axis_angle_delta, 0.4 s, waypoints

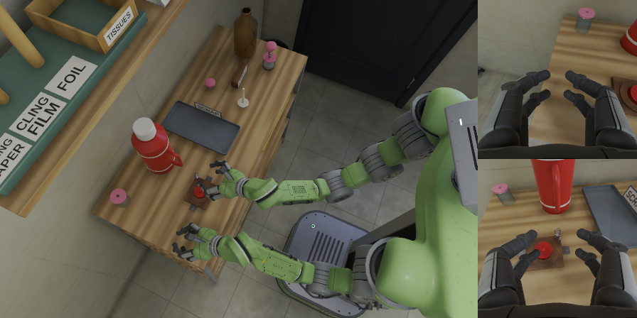R 596 71 919, 82 -7 -58, -9 -100 -1, 61, tips 18 -39 147, 18 38 147, -18 39 147, -18 -39 147. L 582 293 896, 77 15 -62, 18 -98 0, 22, tips 18 19 146, 18 -19 147, -18 -19 147, -18 19 147. Base. Camera 343 388 1954, 17 -37 -91, -90 -43 1

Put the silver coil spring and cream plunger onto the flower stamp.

right position: 3.2 -0.3 -2.2; rotation: -0.18 0.16 -0.97 0.5; gripper: 3.0; thumb: 0.0 1.5 0.0; index: 0.0 -1.5 0.0; middle: 0.0 -1.5 0.0; ring: 0.0 1.5 0.0
left position: 0.0 0.0 0.0; rotation: 1.00 0.08 -0.02 0.1; gripper: 2.3; thumb: 0.0 0.0 0.1; index: 0.0 0.0 0.0; middle: 0.0 0.0 0.0; ring: 0.0 0.0 0.0
base: 0.0 0.0 0.0
